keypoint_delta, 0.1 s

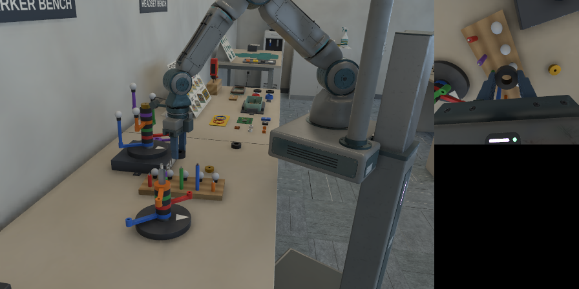R -108 444 1023, 0 100 0, 38 0 92, 38. Base. Camera 563, 1 37 93, 100 -3 0

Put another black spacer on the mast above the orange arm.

R496469450500500510499500489 B500500500
